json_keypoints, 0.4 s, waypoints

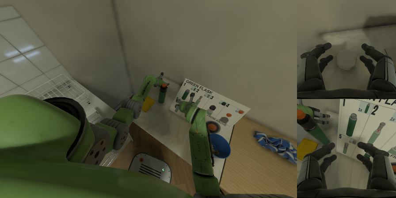R 520 -76 211, 70 10 -71, 14 -99 0, 55, tips 18 -36 147, 18 35 146, -18 36 146, -18 -36 146. L 786 123 82, 68 -35 -65, -46 -89 0, 75, tips 19 45 147, 18 -46 147, -18 -45 146, -18 46 147. Base. Camera 101 26 780, 54 20 -82, 35 -94 0
{"right": {"points": [436.1, -88.3, 296.0, 515.1, -39.2, 211.3, 525.4, -113.7, 211.1], "thumb": [18.4, -35.8, 146.6], "index": [18.4, 35.4, 146.4], "middle": [-18.4, 36.0, 146.4], "ring": [-18.4, -35.7, 146.2]}, "left": {"points": [704.6, 165.6, 159.1, 764.0, 81.3, 81.6, 807.6, 165.7, 81.4], "thumb": [18.6, 45.2, 146.8], "index": [18.4, -45.8, 146.9], "middle": [-18.4, -45.4, 146.5], "ring": [-18.4, 46.0, 146.9]}, "base": [0.0, 0.0, 0.000]}

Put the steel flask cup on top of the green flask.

{"right": {"points": [435.5, -88.3, 296.7, 514.6, -39.6, 212.0, 524.7, -113.6, 211.9], "thumb": [18.4, -36.0, 146.6], "index": [18.4, 35.5, 146.4], "middle": [-18.4, 35.3, 147.0], "ring": [-18.4, -36.0, 146.3]}, "left": {"points": [703.4, 165.6, 146.7, 772.9, 100.0, 69.4, 797.1, 147.6, 69.2], "thumb": [18.6, 22.9, 143.4], "index": [18.4, -17.2, 141.9], "middle": [-18.4, -15.8, 141.5], "ring": [-18.4, 17.3, 142.0]}, "base": [0.0, 0.5, 0.000]}
